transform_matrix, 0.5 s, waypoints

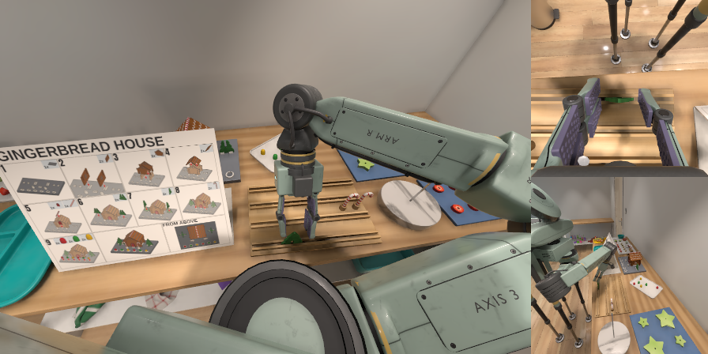R 417 -11 964, -43 -14 -89, -31 95 0, 46. Base. Head 13 50. Camera 231 17 1343, 63 14 -77, 22 -98 0
matrix: -0.847 -0.310 -0.431 0.417 -0.274 0.951 -0.145 -0.011 0.455 -0.004 -0.891 0.964; gripper: 0.046
base: 0.000 0.000 0.000
head: 0.220 0.872

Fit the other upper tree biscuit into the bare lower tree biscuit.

matrix: -0.844 -0.318 -0.432 0.417 -0.285 0.948 -0.141 -0.011 0.454 0.004 -0.891 0.920
